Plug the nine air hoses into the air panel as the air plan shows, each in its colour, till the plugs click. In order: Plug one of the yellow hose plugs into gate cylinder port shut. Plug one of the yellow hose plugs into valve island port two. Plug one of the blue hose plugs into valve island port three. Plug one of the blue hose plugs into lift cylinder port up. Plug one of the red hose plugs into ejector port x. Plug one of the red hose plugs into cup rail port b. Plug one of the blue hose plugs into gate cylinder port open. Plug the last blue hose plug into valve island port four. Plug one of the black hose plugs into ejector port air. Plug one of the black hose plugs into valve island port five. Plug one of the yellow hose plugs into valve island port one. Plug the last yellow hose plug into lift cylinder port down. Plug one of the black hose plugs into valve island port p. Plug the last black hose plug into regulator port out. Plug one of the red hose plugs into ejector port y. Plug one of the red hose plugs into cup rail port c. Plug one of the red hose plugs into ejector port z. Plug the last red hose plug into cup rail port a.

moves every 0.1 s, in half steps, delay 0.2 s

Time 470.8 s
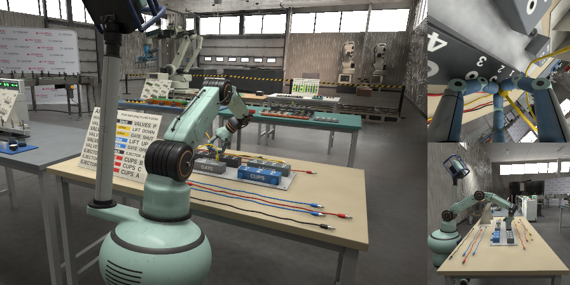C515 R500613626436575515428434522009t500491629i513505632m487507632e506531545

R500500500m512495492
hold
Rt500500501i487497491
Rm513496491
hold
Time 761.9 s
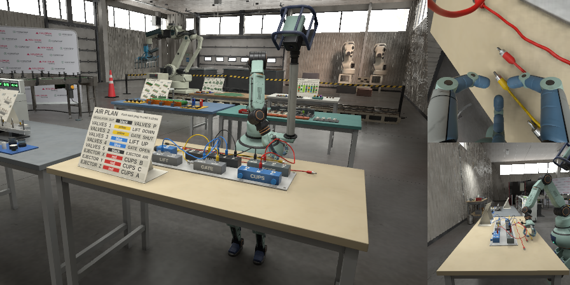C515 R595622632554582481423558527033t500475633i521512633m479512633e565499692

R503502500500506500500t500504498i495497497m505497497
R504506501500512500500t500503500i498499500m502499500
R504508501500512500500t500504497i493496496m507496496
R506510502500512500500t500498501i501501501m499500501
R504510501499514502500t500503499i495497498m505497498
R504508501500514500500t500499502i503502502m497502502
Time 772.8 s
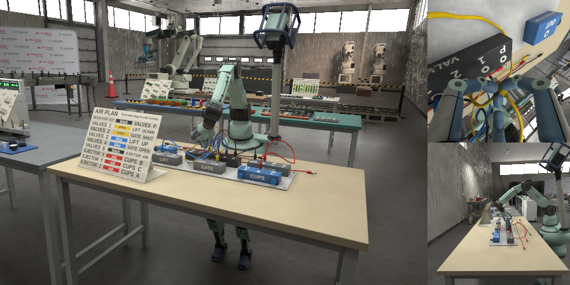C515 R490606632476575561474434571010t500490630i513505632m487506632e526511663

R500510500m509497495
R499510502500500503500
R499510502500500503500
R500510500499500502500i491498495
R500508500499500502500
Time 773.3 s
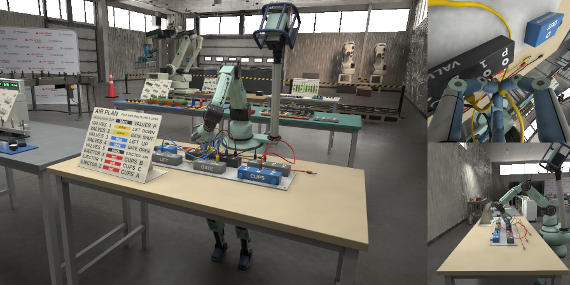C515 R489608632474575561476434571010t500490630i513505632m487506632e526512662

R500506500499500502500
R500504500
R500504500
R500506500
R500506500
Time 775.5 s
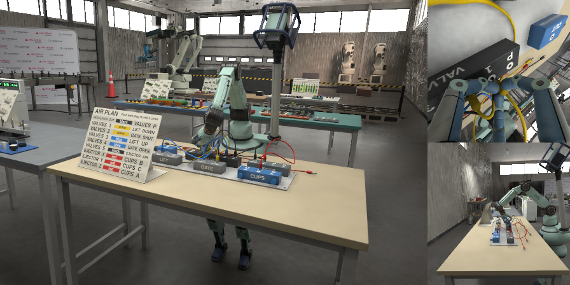C515 R490612631473575560477434572009t500492629i513505633m487508633e526514661

R499508502m509495494
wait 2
Rm508495495
R500504500t500496501i494499496m504497496
Rt500490503i501503499m498500499
R500502500498500499500t500488504i504505500m495503500
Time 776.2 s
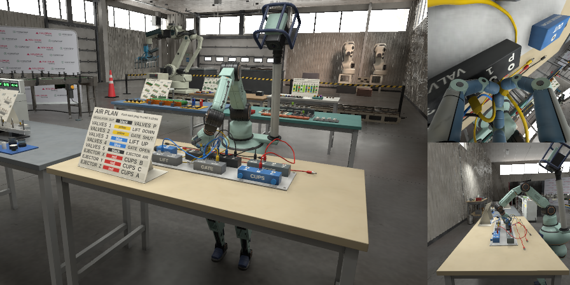C515 R489613631473575560477434572009t500492629i513505633m487508633e525514661

R500500503483500493500t500491502i505506500
R500498503465500484500t500492502i505505500m495503500
R499496504457500481500t500493502i502502500m496501500
R496494505457500481500t500498501
R496496505457500481500t500501500i500499500m498500501
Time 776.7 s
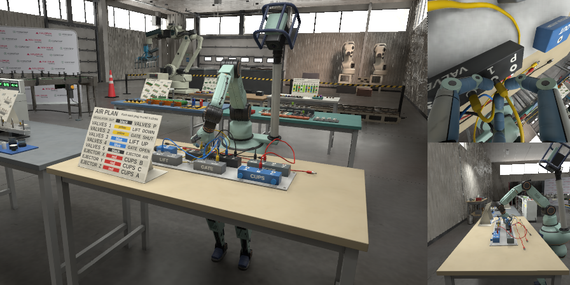C515 R490613631480586546472450582025t500479632i518511632m482511632e525505670

R499496504455500480500m499500501
R498494506455500480500m500500501
R498494506460500483500
R498496503475500490500m501500500
hold
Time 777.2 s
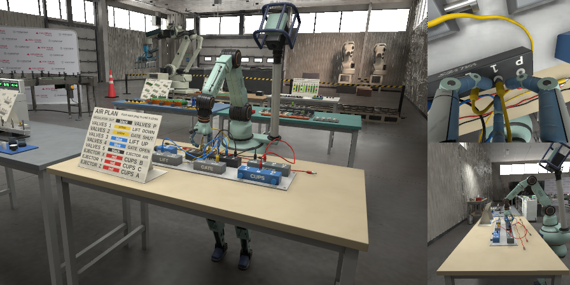C515 R490612631497600507467492594026t500479633i518510633m481511633e526495687

hold
Rm501500500
hold
hold
Rt500505500i496498500m504498500
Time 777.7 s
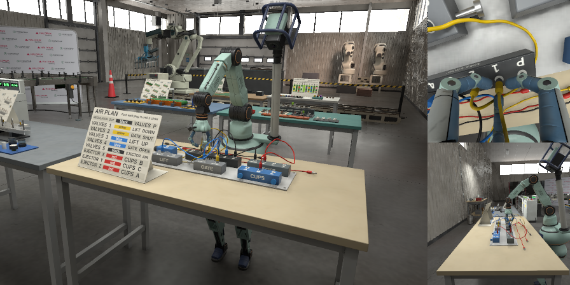C515 R490611631500600500467500594026t500479633i518510633m482511633e526494688

hold
Ri496498500m504498500
Rt500504500i496498500m504497500
Rt500504500i496498500m504497500
Rt500504500i496498500m499500500
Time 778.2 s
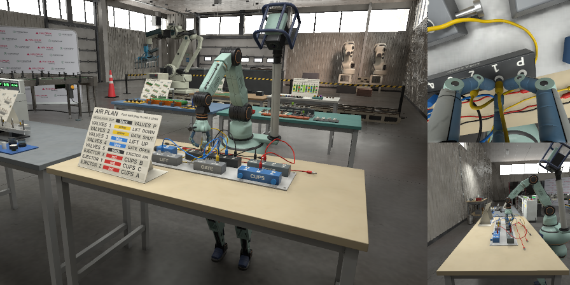C515 R490611631500600500467500594017t500484633i515508633m486509633e526494688

Rt500504500i499500500m499501500
Rt500501499i497498498m503498498
Rt500506495i490494493m512493493
Rt500509493i485491489m516490489
Ri486492489
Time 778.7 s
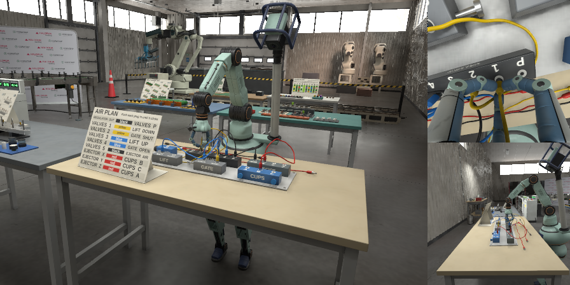C515 R490611631500600500467500594011t500488633i512507633m487508633e526494688

Rt500510493i486492489m515492489
R500502500i485492489
R500506500i485492488
R500510500t500511492i484491487m516491487
R500514500t500512491i482490485m518490486
R501518498t500513490i481490484m519489484
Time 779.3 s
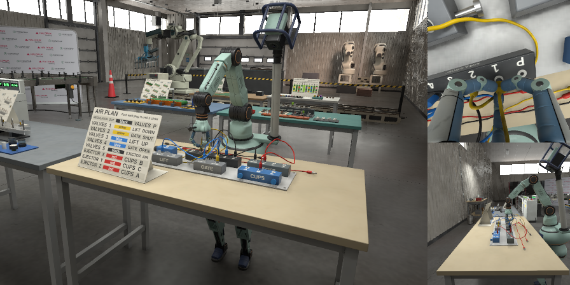C515 R490612631500600500467500594009t500489632i511506632m488507632e526494688

R501520498t500513491m519489485
R500522500
R500524500
R500522500
hold
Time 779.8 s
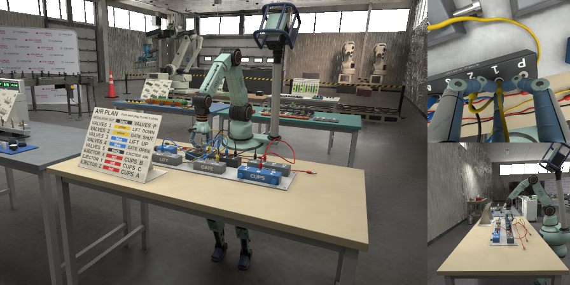C515 R490613631500600500467500594009t500489631i511506632m488507632e525495687

hold
hold
hold
hold
hold
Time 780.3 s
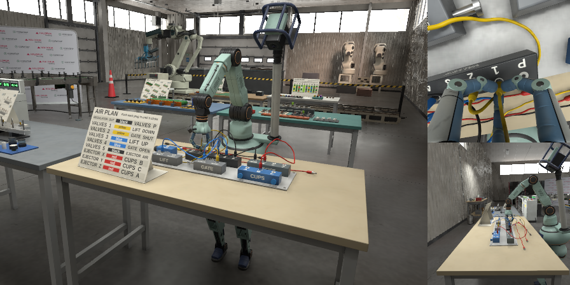C515 R490614631500600500467500594009t500489631i511506631m488507631e525495687

R500518500t500511492i483490487m518490487
R500516500t500502497i492496494m508495494
R500512500t500491501i504503499m496502499
R500510500t500486503i510506501m491506501
R500504500t500486504i511507503m489507503
R502496501t500493501m490507503
R502480501i503502501m493505502
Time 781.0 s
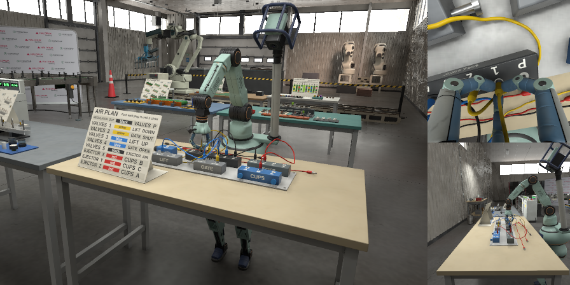C515 R490615631500600500467500594023t500479633i516509631m483509630e525495687

R500464500
R500446500m497502502
R500428500m499500501
R499408502m500499501
R498394503m503498499
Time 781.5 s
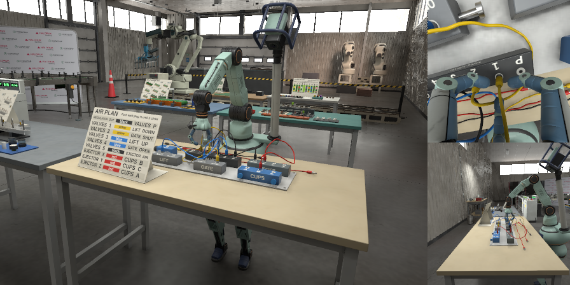C515 R490605631500600500467500594037t500475633i522512633m475515634e529492692

R494386508m504498499
R488388516m503498499
R476390530
R466402544
R455424559
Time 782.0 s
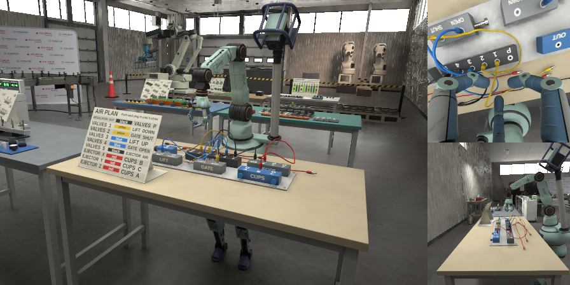C515 R488575634500600500466500594034t500475633i522512633m478513633e535487704

R451450564
R458484554
R470512538
R482514521
hold
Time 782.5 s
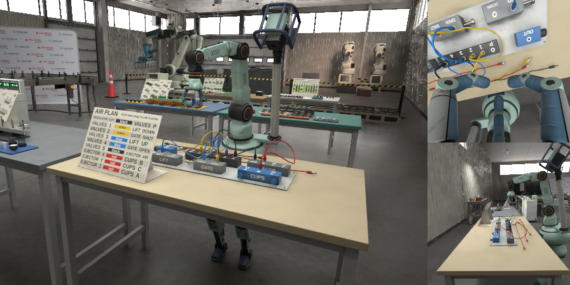C515 R477562648500600500466500594034t500475633i522512633m478512633e538486709

hold
hold
hold
R488504513500482500500t500499500i501501500m499501500
R476508527500464500500
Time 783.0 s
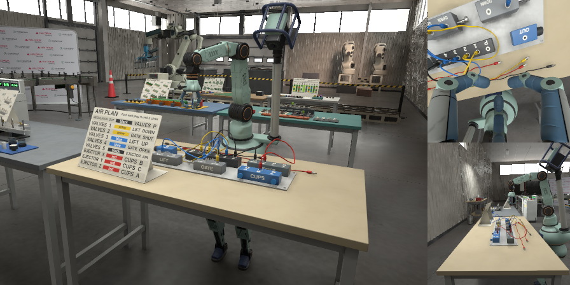C515 R475563650500600500466500594034t500475633i522512633m478512633e538486709

R467510535500448500500
R466510537500436500500t500499500
R466510537500432500500
R470510535500432500500
R471510533502432501500
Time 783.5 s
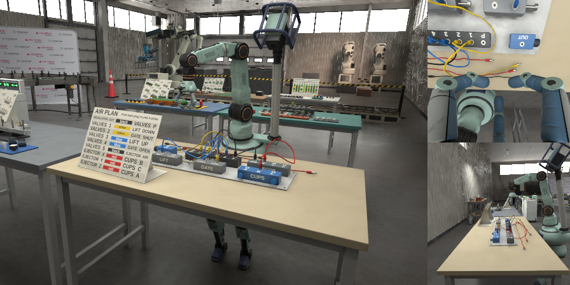C515 R468565658500600500429500571037t500474633i523513633m477513633e536486709

R472512532502430501500
R474514528500430500500
R476516527500432500500
R477520525502432501500
R478524524502430501500
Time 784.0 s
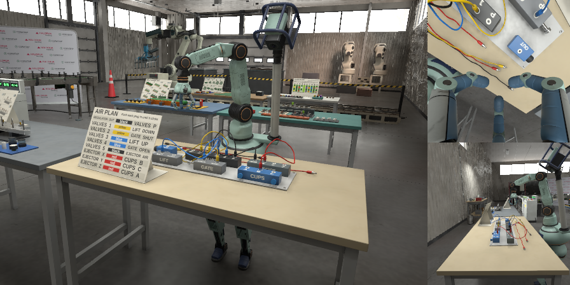C515 R460568667500600499401500513037t500473633i523513633m477513633e534486708

R480528520500432500500
R484530518500432500500
R485534517500430500500
R488538513500432500500
R489540512500432500500
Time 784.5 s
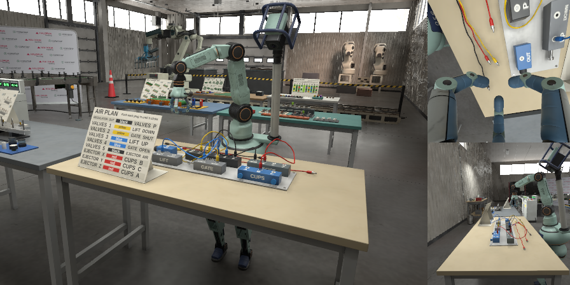C515 R455576673500600500413500450037t500473633i523513633m477513633e530487707

R491540509500432503500
R494546508502432501500
R495550506500430500500
R495554504500430500500
R497562500500436500500
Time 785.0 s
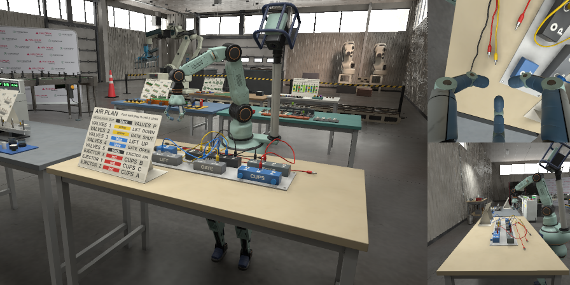C515 R452588675500600500462500408037t500473633i523513633m477513633e525489705

R500582500500458500500
R500600500500480500500
R500596500
R500580500
R502560501
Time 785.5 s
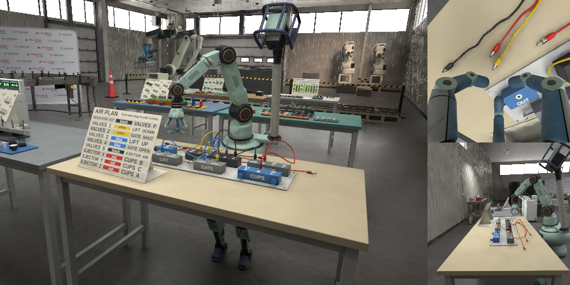C515 R452609676501600500501500400037t500473633i523513633m477513633e514494700

R502542501499500502500
R500522500
hold
hold
hold
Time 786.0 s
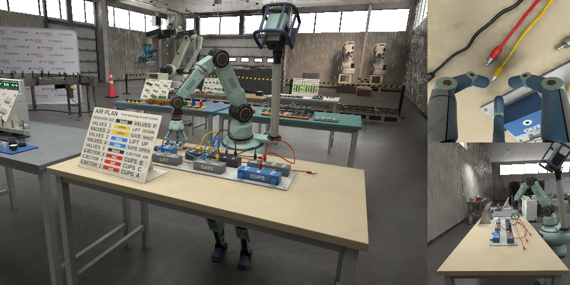C515 R452622676500600500501500400037t500473633i523513633m477513633e509497697

R500502500
R502506501500502500500
R502508501
R502510501500502500500
R500510500
R500508500500502500500
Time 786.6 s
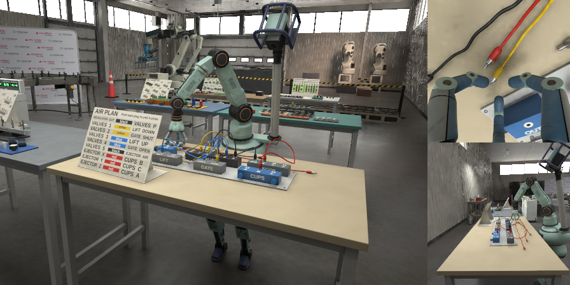C515 R452623676500600500500500400037t500473633i523513633m477513633e508497697

R500508503
R500510503502502501500
R500510500
R500510500
R500510500
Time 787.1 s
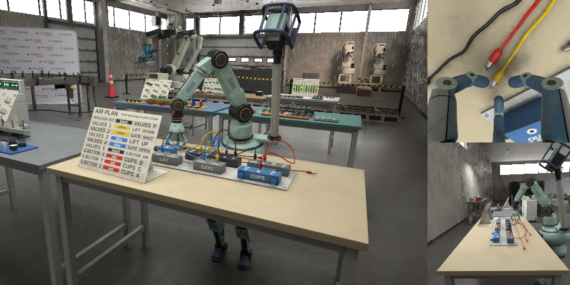C515 R452626676500600500498500400037t500473633i523513633m477513633e507498696

R500510500
R500510500
R500508500
R500508500
R500510500
